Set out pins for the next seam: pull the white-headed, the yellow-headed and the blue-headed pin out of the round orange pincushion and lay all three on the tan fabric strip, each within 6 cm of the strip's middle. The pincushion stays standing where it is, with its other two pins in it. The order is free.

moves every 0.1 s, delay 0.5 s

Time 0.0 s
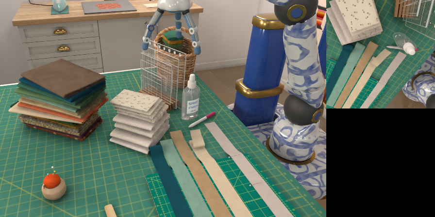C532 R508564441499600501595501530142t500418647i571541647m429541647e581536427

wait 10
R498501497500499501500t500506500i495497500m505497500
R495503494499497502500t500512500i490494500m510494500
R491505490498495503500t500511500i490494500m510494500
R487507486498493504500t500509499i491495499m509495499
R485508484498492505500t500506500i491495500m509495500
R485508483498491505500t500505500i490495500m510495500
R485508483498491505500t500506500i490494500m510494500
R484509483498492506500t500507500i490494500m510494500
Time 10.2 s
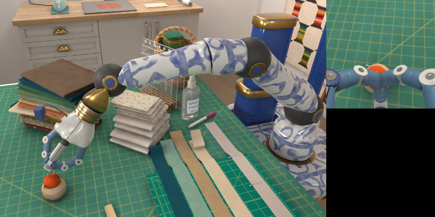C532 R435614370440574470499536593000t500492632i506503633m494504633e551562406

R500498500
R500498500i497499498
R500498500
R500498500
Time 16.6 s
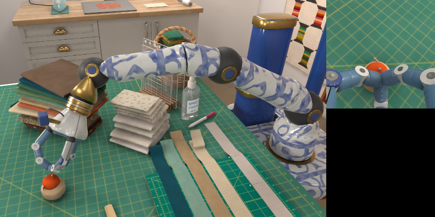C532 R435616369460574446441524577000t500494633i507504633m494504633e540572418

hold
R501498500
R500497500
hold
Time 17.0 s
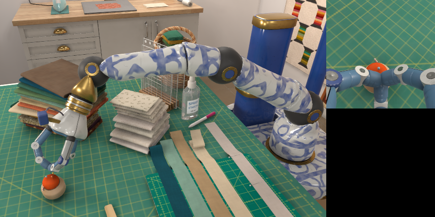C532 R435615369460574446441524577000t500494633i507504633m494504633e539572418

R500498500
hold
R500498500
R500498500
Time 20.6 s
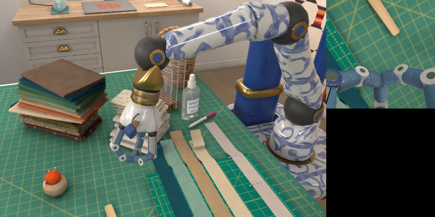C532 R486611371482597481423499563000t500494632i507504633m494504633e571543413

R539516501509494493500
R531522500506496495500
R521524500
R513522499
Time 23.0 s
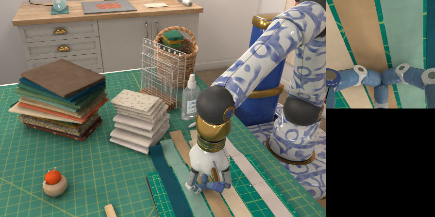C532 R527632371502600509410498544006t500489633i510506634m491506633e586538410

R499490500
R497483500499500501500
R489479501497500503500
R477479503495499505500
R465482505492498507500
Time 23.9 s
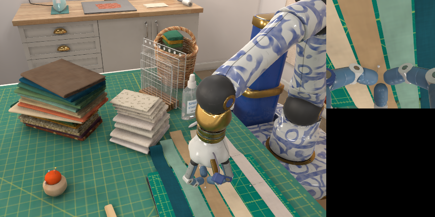C532 R525625371500600507410497544010t500487632i511507633m489507633e587537412

R449489507488498512500
R448489507488498512500
R448489507488498512500
R449490507488498512500
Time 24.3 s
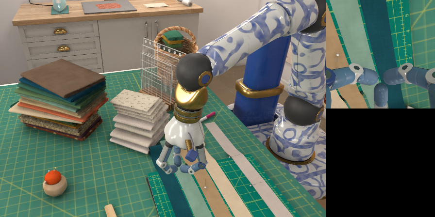C532 R507618373488599493410492542010t500487632i511507633m489507633e583537415

R448490507488498513500
R448490507488498513500
R450489507488498512500
R453492505489499511500
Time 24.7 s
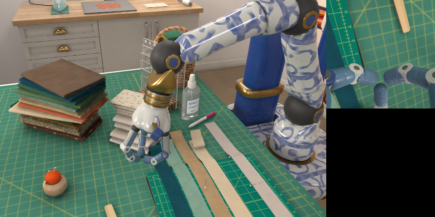C532 R482613376471592474410484541010t500487632i511507633m489507633e574540418

R459498502491499510500
R468506498493499507500
R479514494496500504500
R488517492
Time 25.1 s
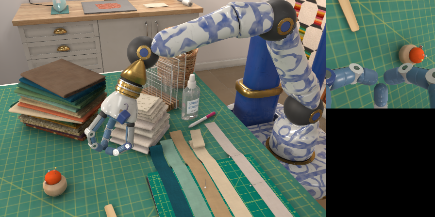C532 R462609378459582461412476542010t500487632i511507633m489507633e566544421

R494513493
R497507496
R499503498
hold
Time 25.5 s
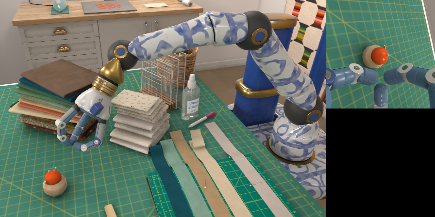C532 R444607379450571450415471543010t500487632i511507633m489507633e555552425

hold
hold
R498502498
R495505496
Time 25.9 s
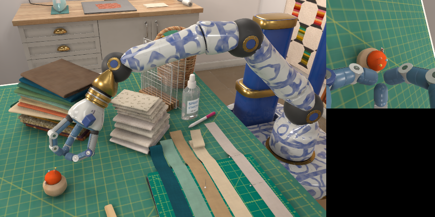C532 R441613377449570449415470544010t500487632i511507633m489507633e551556424

R493509494
R492511493
R493509494
R495507495
R497504497
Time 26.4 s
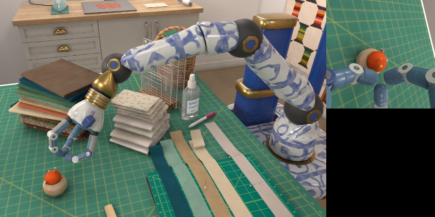C532 R440613376449570449415470544010t500487632i511507633m489507633e551556423

R497503498
hold
R500500499
hold
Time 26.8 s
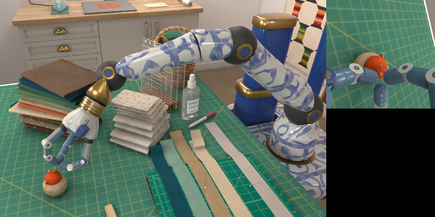C532 R437617374449570449415470544010t500487632i511507633m489507633e547560422

hold
hold
R501500500
hold
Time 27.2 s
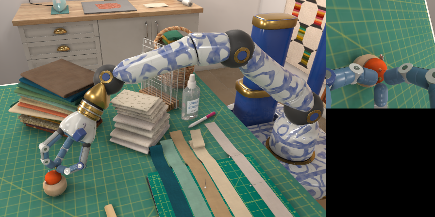C532 R436619373449570449415470544010t500487632i511507633m489507633e546562421

hold
hold
Rt500505500i496497500m504497500
hold
Ri496497500m505497500
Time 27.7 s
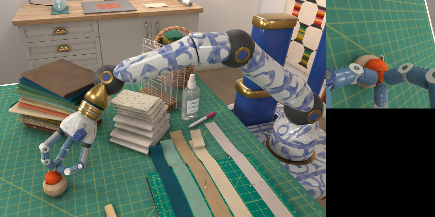C532 R436619372449570449415470544010t500487632i511507633m489507633e546562421

Rt500504501i495498500m505497500
R500499500t500501500i499500499m501499499
R500498499t500502498i496498497m503498497
R500498498t500502497i495497495m504498495
R501498497t500504498i494497496m505497496
Ri495497497
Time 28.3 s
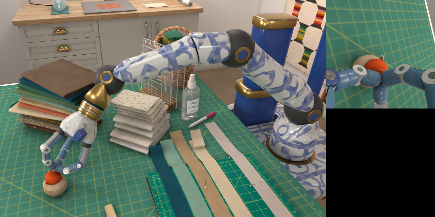C532 R436619372449570449415470544002t500492632i508504633m492504633e546562421

R500498499t500504498i494497496m506497496
R500498499t500504497i493496495m507496495
R500498499
R501497499
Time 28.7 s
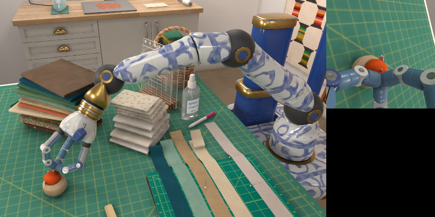C532 R436618372449570449415470544000t500493632i507504632m493503632e546562421

R500498499
R500498499
R500498499
R500497499
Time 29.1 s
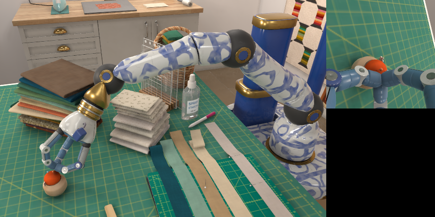C532 R436618371449570449415470544000t500494632i507504633m493504633e546561420

hold
R500498500
R501498500
R501498500
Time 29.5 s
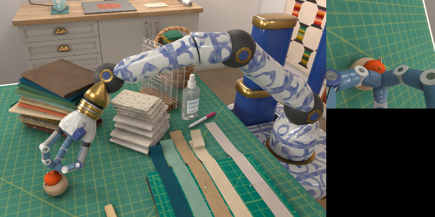C532 R436617371449570449415470544000t500493632i507504633m493504633e547561420

R500498500
R500498500
R500498500
hold
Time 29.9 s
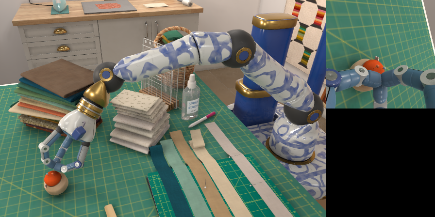C532 R436616371449570449415470544000t500493632i507504633m493504633e547561420

R500499500
R500498500
hold
R500498500
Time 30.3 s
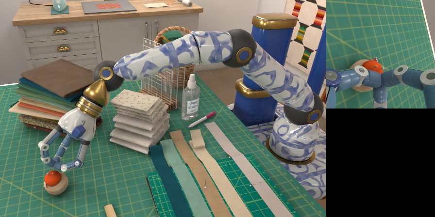C532 R436615371449570449415470544000t500493632i507504633m493504633e547561420

R500498500
R500497500
hold
R500498500
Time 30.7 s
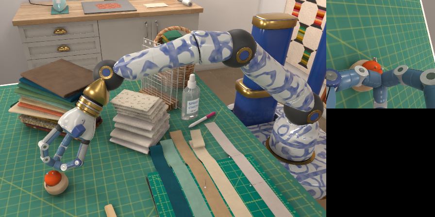C532 R436615371449570449415470544000t500493632i507504633m493504633e547561420

R500496500
R500494500
R500493500
R500494500
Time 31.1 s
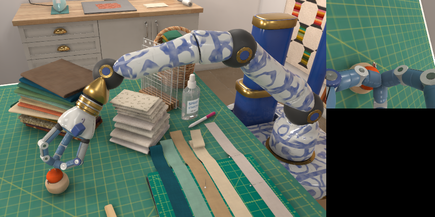C532 R436614371449570449415470544000t500493632i507504633m493504633e547561420

hold
hold
hold
R501495500
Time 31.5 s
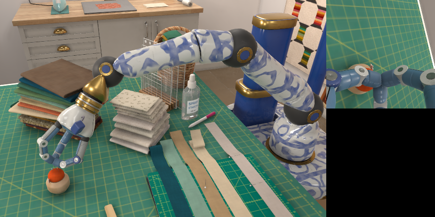C532 R436612371449569449415470544000t500493632i507504633m493503633e547561420

R503491500501499500500
R511489501504498499500
R522490501507496498500
R535495502512494497500t500505497i493495495m508496495
R543502503515492496500i492495494m508496494
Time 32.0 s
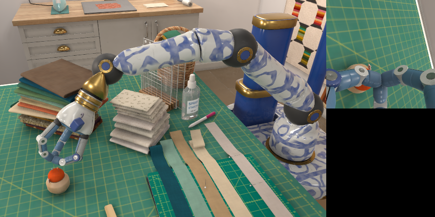C532 R436611371449570449415470544000t500493632i507504633m493503633e547561420

R547505503516491495500t500506496i491494493m509495493
R549506503517490494500m510495493
R550507503517489493500e524484498
R549507503516489492500
